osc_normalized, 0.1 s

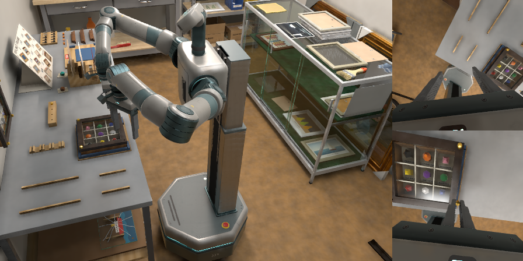R 476 -190 111, 1 0 -100, 1 -100 1, 12. L 436 266 283, 0 0 -100, 64 -77 0, 90. Base. Camera 503 1409 1190, -24 -74 -63, -96 29 2

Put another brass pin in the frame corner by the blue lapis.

[-0.037, 0.022, -0.028, 0.000, 0.000, 0.000, 1.00, 0.000, 0.000, 0.000, 0.000, 0.000, 0.000, -0.40, 0.000, 0.000, 0.000]
